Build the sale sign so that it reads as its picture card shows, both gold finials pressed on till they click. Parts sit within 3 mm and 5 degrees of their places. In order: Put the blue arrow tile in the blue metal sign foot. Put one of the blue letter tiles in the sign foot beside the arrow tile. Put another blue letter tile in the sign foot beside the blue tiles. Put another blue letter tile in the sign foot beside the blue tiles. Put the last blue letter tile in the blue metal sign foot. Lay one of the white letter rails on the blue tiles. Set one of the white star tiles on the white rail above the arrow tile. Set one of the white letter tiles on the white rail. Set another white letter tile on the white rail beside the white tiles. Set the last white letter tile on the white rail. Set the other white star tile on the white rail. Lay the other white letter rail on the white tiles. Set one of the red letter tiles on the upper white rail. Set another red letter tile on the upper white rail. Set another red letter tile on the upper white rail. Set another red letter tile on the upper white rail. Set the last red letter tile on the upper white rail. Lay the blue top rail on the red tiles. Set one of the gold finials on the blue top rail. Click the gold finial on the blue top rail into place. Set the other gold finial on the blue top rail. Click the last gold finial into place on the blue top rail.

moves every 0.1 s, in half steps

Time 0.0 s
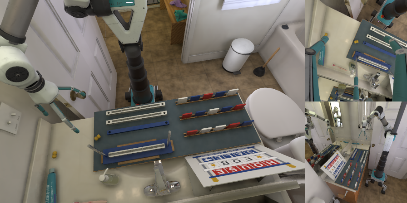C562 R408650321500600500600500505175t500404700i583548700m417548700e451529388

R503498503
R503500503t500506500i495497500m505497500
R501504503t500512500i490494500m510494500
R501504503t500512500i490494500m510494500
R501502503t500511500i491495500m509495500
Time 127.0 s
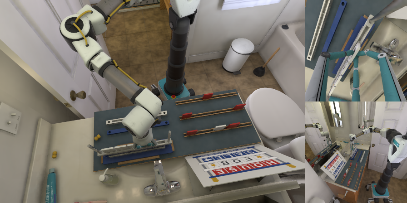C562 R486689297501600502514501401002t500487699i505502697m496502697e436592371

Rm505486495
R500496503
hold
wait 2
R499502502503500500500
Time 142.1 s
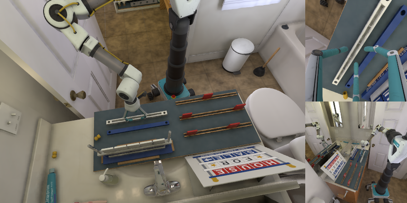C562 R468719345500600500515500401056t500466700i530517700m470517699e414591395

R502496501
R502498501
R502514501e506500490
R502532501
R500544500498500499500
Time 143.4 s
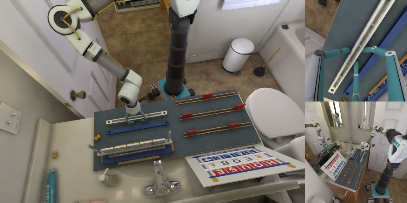C562 R468728344500600500515500401040t500474700i523513700m476514699e417594392

Rt500510500i490494500m510494500
Rt500500499i495497500m499500500
Rt500503499i498497499m501498500
Rt500521492i479485490m521486491
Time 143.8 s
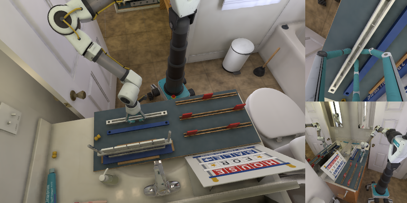C562 R468727344500600500515500401030t500477700i516511700m481512700e417594392

Rt500538485i459474477m542475478
Rt500549476i449467465m551468467
R502492501t500550475i463467472m535469474
R502472501t500548476i460468470m540469471
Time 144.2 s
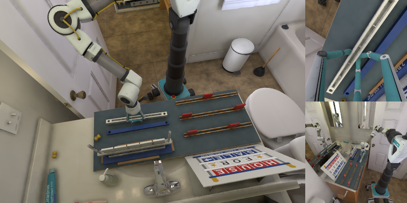C562 R468728344500600500515500401015t500480698i502511696m495510695e417594392

R503446500t500546478
R502412491
R501388480
R500376463502500501500
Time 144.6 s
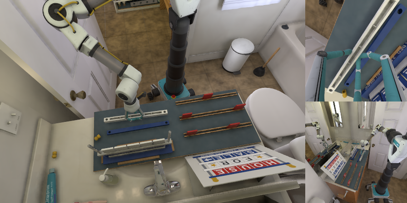C562 R468715342500600499515499401015t500481698i502511695m495511695e414590396

R502376449
R502378442
R502378439503500500500
R502378439
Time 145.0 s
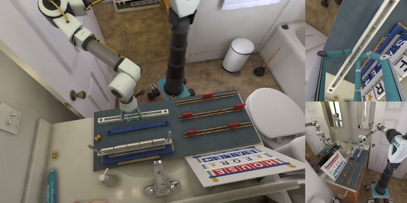C562 R468693332500600500515500401015t500481698i502511695m495511695e413586397

R501378438
R502380436502500501500
R502380436
R506384431502500501500
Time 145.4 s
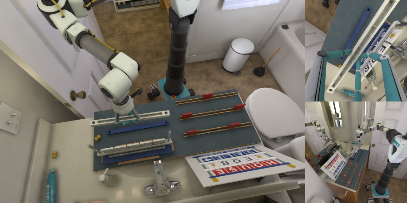C562 R468672321500600501515501401015t500481698i502511695m495511695e415585394

R505392423e534492448
R510416408502500501500
R513442395502500501500
R515472405e562500427
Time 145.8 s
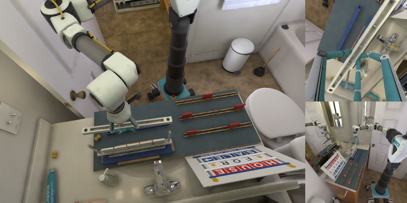C562 R469657305500600503515503401015t500481698i502511695m495511695e423584383

R514492425e552502445
R507498458e534500463
hold
hold
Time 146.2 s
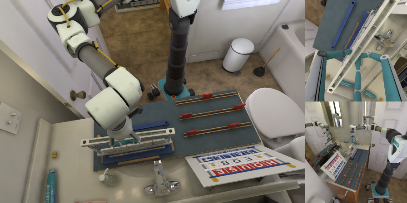C562 R471657294500600503515503401015t500481698i502511695m495511695e430584375

hold
R502498504
hold
R502500504
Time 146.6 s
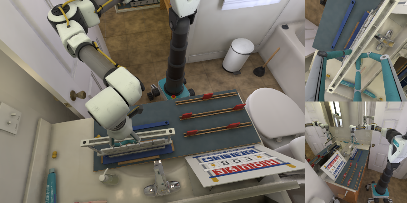C562 R471657294500600503515503401015t500481698i502511695m495511695e430584376

R502506507500496500500
R502514507500494500500
R503516508499494502500
R502516507497496500500
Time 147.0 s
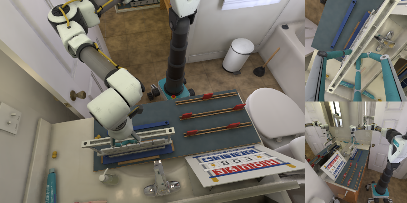C562 R471659295499600503518503402015t500481698i502511695m495511695e430585376

R502514507
R500514506
R502512504
R503508503
